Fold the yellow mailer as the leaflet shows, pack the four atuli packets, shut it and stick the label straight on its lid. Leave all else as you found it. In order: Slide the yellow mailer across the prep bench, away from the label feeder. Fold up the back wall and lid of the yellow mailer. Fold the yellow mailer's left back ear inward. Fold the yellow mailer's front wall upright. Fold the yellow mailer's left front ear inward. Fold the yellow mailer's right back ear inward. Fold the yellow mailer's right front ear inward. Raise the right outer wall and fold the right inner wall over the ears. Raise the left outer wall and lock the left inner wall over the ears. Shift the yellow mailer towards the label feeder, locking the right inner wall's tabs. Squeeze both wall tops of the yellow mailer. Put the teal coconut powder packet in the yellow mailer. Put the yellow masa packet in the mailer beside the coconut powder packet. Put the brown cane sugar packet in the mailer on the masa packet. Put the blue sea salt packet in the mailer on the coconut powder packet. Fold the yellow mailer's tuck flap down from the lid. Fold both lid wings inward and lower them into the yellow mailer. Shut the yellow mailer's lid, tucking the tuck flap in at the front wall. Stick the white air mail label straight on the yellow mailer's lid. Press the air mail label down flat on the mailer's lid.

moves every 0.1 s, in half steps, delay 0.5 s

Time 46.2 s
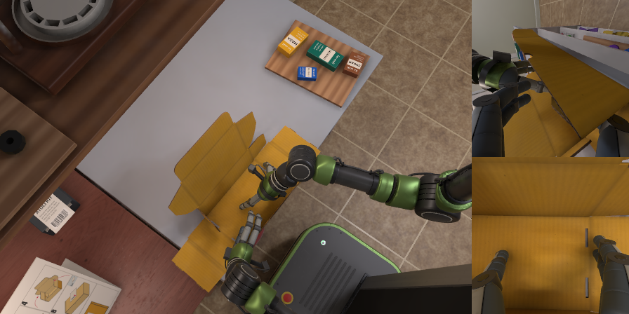C571 R516809326470593523554497584126t500424645i512574647m488574646e625750304 L512798296528544586462587468063t500542645i512462647m488462646e572748203

hold
hold
Rt500508503m500482505
hold
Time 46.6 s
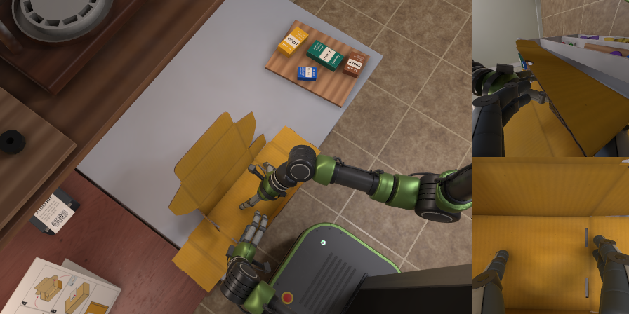C571 R516809326470593523554497584126t500424645i512574647m488574646e625750304 L514799296531543585461587470060t500540646i512462647m488462646e572748203

Lt500500499
hold
hold
L497500501
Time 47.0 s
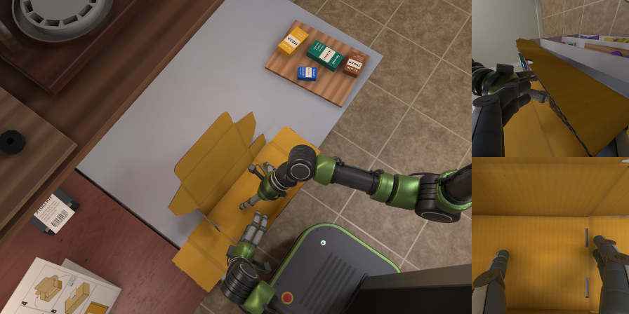C571 R516809326470593523554497584126t500425646i512574647m488575646e625750304 L514798296531543585461587470059t500539646i512462647m488462646e572748203

L484502499500496504500
L464502496498492506500
Rt500508502m500481506 L442502487494484513500
L426498475489478517500t500501501
L424494456481474519500
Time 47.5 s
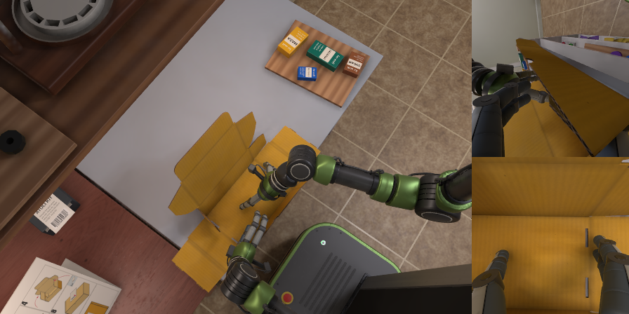C571 R516809326470593523554497584126t500425646i512574647m488575646e625750304 L514798296531543585461587470059t500539645i512462647m488462646e572748203

L429488441477472518500t500505501i500496500m500496500
L438474437477474509500t500512500i500488500m500488500
L447460445485470498500t500520500i500480500m500479500
L460452470490454479500t500522500i500474500m500478500
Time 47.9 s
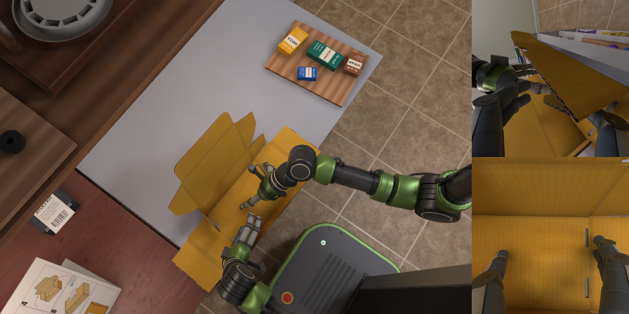C571 R516809326470593523554497584126t500425645i512574647m488575646e625750304 L506799294523547585459584465059t500539645i512462647m488462646e571748204

Rt500508504 L470450495493434467500t500526500i500474500m500474500
R504514498 L478452512493420458500i500482499
R504508498498498499500m500480506 L481456519495412456500t500511499
R508498491496500495500m500480505 L484460518496410455500
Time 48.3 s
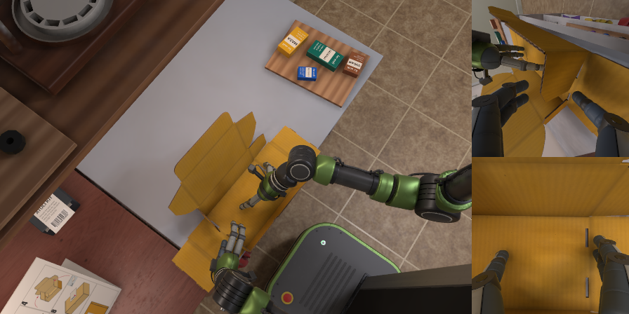C571 R516809326470593523554497584126t500425645i512574647m488575647e625750304 L495795284507557582460577450080t500549646i512452647m488452647e573748205

R513490480490500489500t500508503m500481505 L485462519497408456500
R525490457482502477500 L491466518499408457500
R533494436472504466500m500489503 L495470518500408460500
R541498424466504460500t500496498m500498500 L501476517502408463500
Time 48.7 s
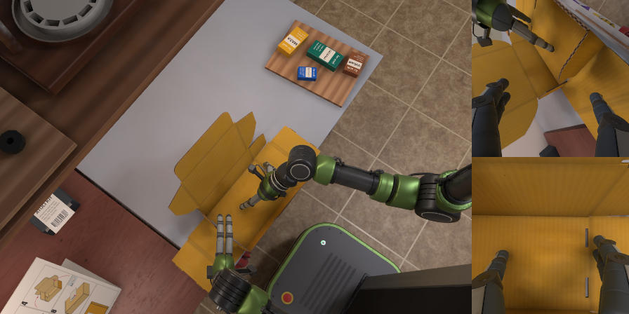C571 R516809326470593523554497584126t500425646i512574647m488574647e625750304 L490788284486561578499579438126t500575646i512427647m488427647e570748206

R544502424466504460500t500493497m500504499 L505480518501408465500
R539504439476502471500m500507498 L508486517500408469500
R534504458m500510497 L513492517499408468500
R528502475t500498499m500511497 L517500518498408470500
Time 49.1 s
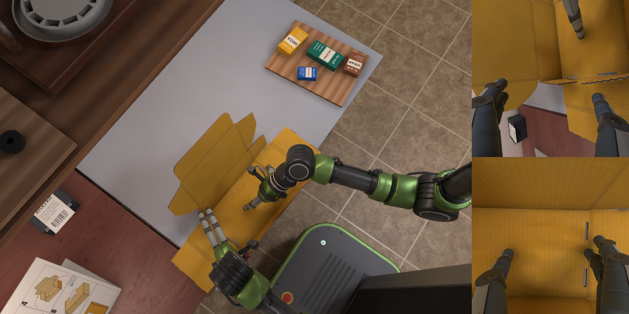C571 R519807321481597516555497584117t500432649i512574647m488559651e623750304 L487782287464568564548572450126t500575645i512427647m488426647e564749208

R522502483497498498500m500509497 L522506518493406470500
R520500487498496499500m500506498 L526510519489406469500
R519500488500496500500 L530512517483406468500
R521500490500496500500 L533508516474408467500
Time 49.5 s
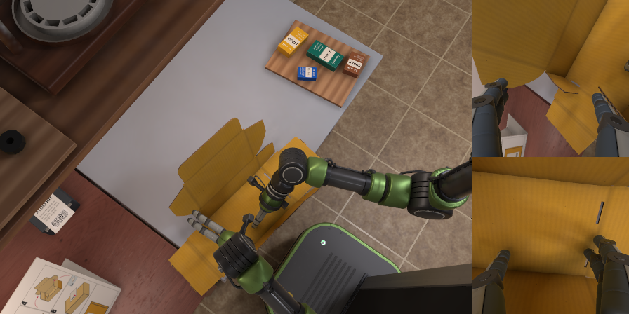C571 R526808310499600501556499583126t500426646i512574647m488564650e621750305 L487780290450576541578560484126t500575645i512427647m488426647e559750210

R521500490500496500500 L534502514470414469500
R519500488500496500500 L527498510474438477500
R515500491500496500500
R511500493 L507498500494486494500
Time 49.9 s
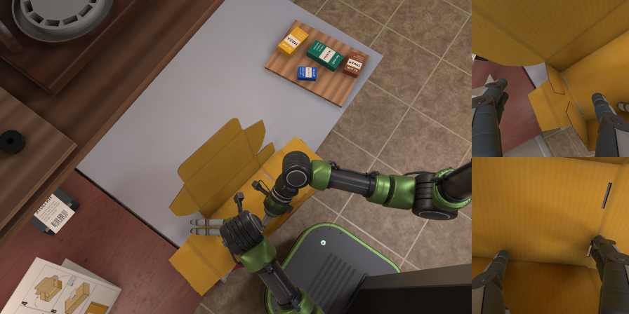C571 R530808307500600500554500584126t500425645i512574647m488573647e624750305 L492781293452588505584545530126t500575645i512426647m488426647e553750217

hold
hold
hold
hold
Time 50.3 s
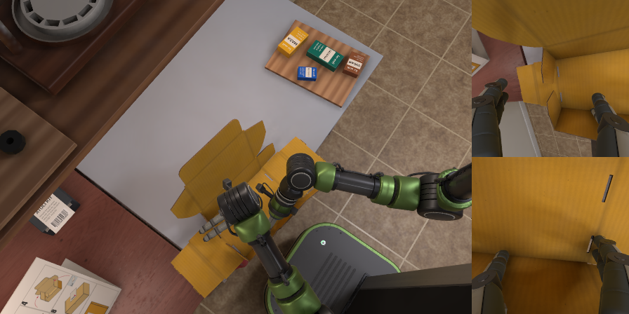C571 R532808306500600500553500585126t500425645i512574647m488573647e626750304 L495782294465592480576540551126t500575645i512426647m488426647e547749227

hold
hold
L503498495
hold
hold
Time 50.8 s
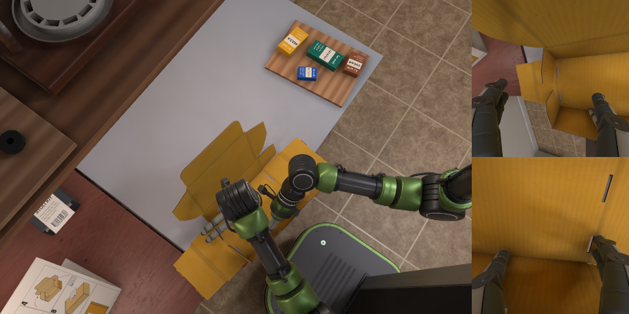C571 R533808305500600500552500585126t500425645i512574647m488573647e627750304 L496782294467592478575540552126t500575645i512426647m488426647e546749228

hold
hold
R497482505502500501500t500509500i500492500m500492500
R493462515504502505500t500513500i500488500m500488500
R496434536512506515500t500512500i500489500m500489500 L502502504
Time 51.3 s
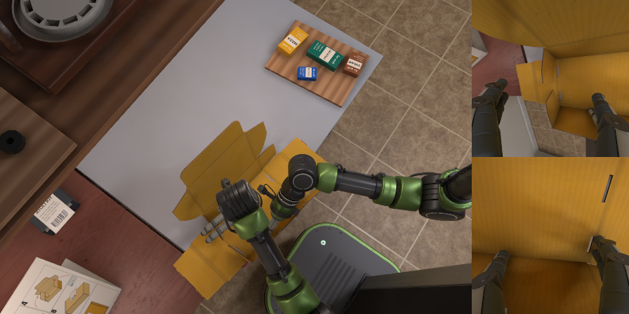C571 R533808305500600500552500585126t500425645i512574647m488573647e627750304 L496781293467592479575540552126t500575645i512426647m488426647e547749227

R506414554522510526500t500511499i500490499m500490499 L502506508498502499500
R519400574530514535500t500512500i500489500m500489500 L502518523497504498500
R527396588536512540500t500512500i500489500m500489500 L501528536492508497500
R532412603543494537500t500513500i500488500m500488500 L502536546490510496500
R533434613551468528500t500512500i500489500m500489500 L501540550489510495500
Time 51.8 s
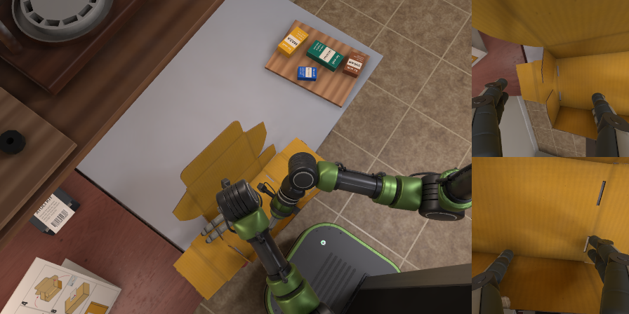C571 R532803308498600502553499585109t500436646i512563647m488563647e627750304 L496782293467592479575540552126t500575645i512426647m488426647e547749227

R528462617562438518500t500512500i500489500m500489500 L500546545490508496500
R521480613570414509500t500512500i500488500m500488500 L499550535491506499500
R510490604572398506500t500512500i500488500m500488500 L500554519494504506500
R501492593573392504500t500505500i500489500m500489500 L504552505497504508500
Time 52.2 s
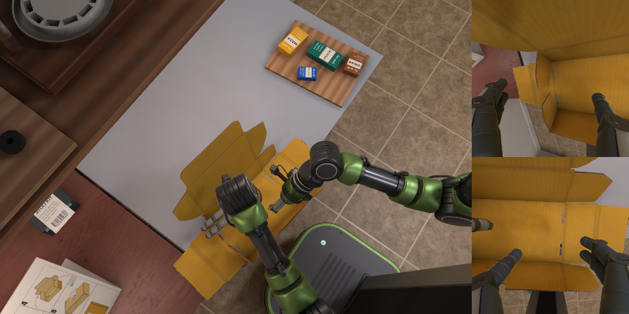C571 R536786324476594524557494582080t500452645i512549647m488549647e639748299 L496786299467591476578541547126t500575645i512426647m488426647e544748232

R488494582572390506500t500505500i500495500m500495500 L509544494504504509500
R481496575574390507500t500501500i500499500m500499500 L511530486509506508500
R478502569574388507500t500507499i500497499m500497499 L517518480517510511500
R477506563572388506500t500501500i500499500m500499500 L522512476521512511500
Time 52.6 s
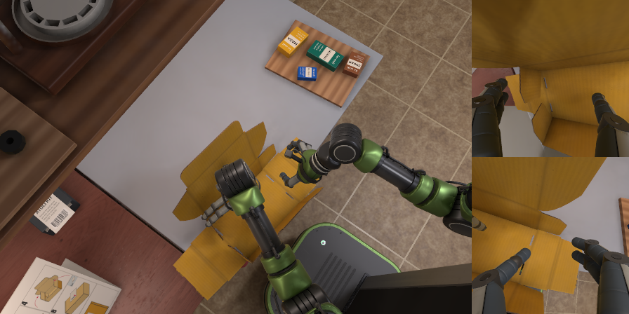C571 R538782341457581540523467592056t500464646i512537647m488537647e640747293 L496794305467590472580542543126t500575645i512426647m488426647e542747238

R479514555571386507500t500504499i500496499m500496499 L524514473523514512500
R481522549568386508500t500498500i500499500m500499500 L521516475519512512500m500506502
R486534541565386513500 L513516480512508510500
R490540534562388522500 L509522482505502508500m500507503
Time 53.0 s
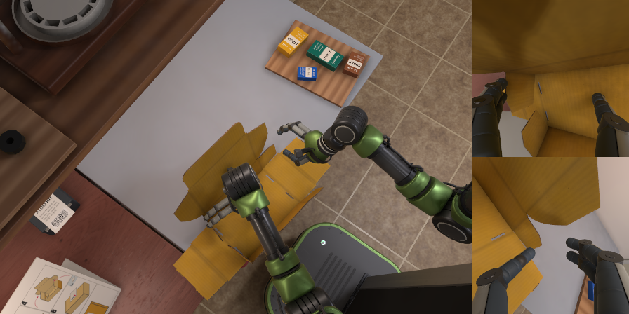C571 R535781355431563534472433569047t500468645i512532647m488532647e634748292 L497799304461589476579545542126t500575645i512426647m488423645e545748233

R489542524551394539500 L507522485500496504500m500507502
R487540518539402558500 L506522487496492502500m500507503
R486536515525416573500 L505522489493488503500t500503499m500507503
R488532516516426579500 L505520492492486505500m500507503
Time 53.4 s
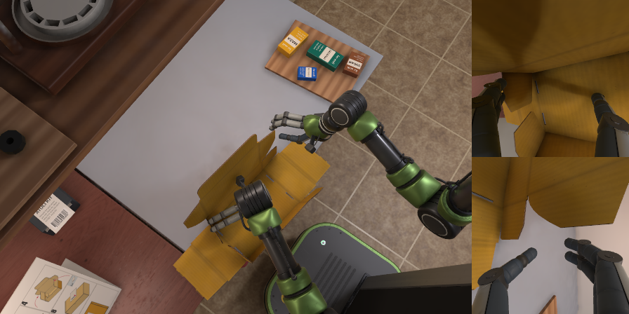C571 R531784363414551505450414511043t500470645i512530646m488530646e626750297 L500800301454588490578546542126t500574646i512426646m488423645e551750223

R495534518516430572500 L504520493492486505500t500505498
R503538518522432559500 L503520495494488506500t500506497
R508534514522446540500 Lt500507497m500507503
R509524508517462525500 Lt500509496
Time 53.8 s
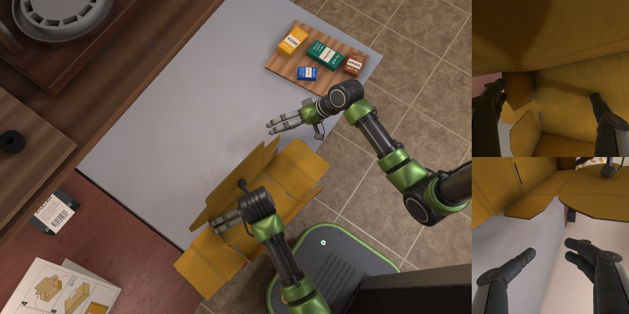C571 R529791366411529464483407469044t500469645i512530646m488530646e618750306 L501800300455589490576544547126t500572647i512426646m488424646e551750221

R506514502 L499520494t500510496
R503506499506490506500 Lt500511496
Lt500511495m500506502
Lt500512495
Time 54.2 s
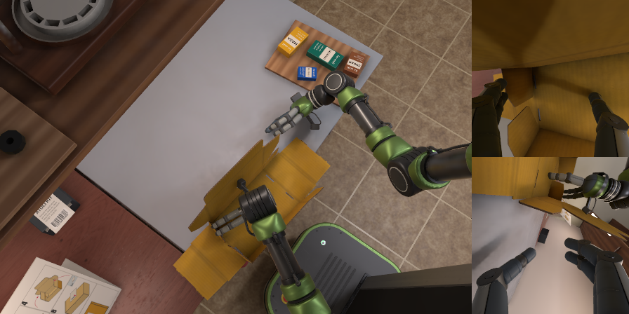C571 R529796368426504433530412462044t500469645i512530646m488530646e609748325 L502801300455589487574545550126t500570647i512426646m488426647e551750221

Lt500512494
R500500500 Lt500513494
Lt500513494
R502500485499502497500 Lt500514493
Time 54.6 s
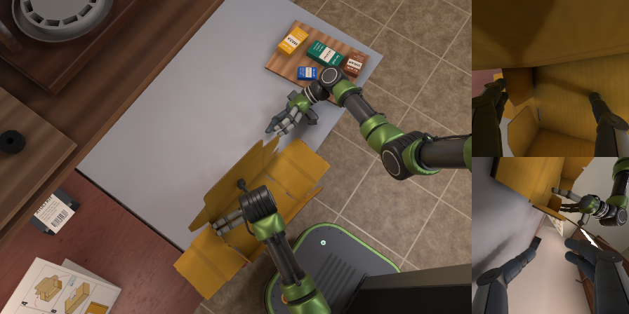C571 R530798368432502427538416461044t500469645i512530646m488530646e607746330 L502800300455589487574545550126t500571647i512426646m488426647e551750221

R504502460498506496500 Lm500505501
R508502434498508496500 Lt500515493
R514502419496510495500 Lt500515493
R522500417496506491500 Lt500516493
R533500419496498483500 Lm500504502
R539498420498490477500 Lt500516492
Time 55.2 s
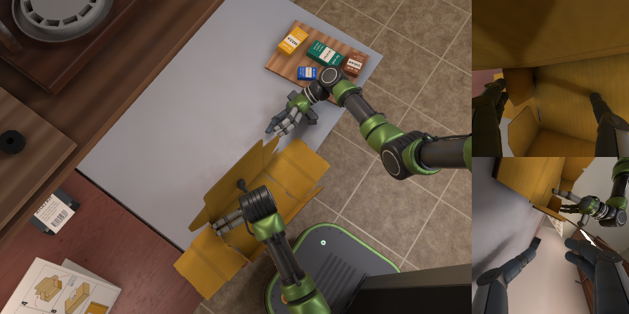C571 R530798367432503427538416461044t500469645i512530646m488530646e608747328 L501800300455588487574545550126t500572646i512426646m488427647e551750221

R535498418499484471500 Lt500516492m500503502
R521498414499484471500t500491500i500508500m500508500 Lt500517491
R505496411500486474500t500490500
R485496412502490478500t500490500
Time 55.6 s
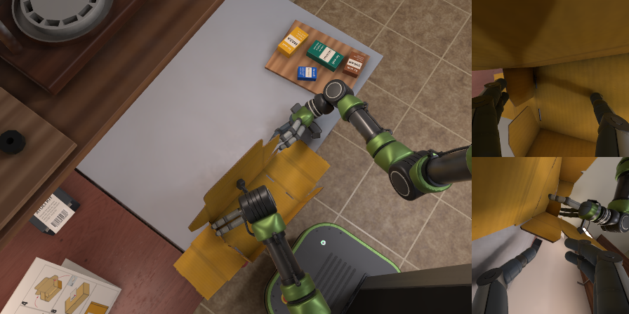C571 R532798354429505430532414461044t500469645i512530646m488530646e615750313 L501800300455588487574545550126t500573646i512426646m488427647e551750221

R468496416506494480500t500493500 Lt500518490
R450500426508500484500 Lm500503501
R435506438513506487500
R426510453518510490500t500501500 Lt500518490
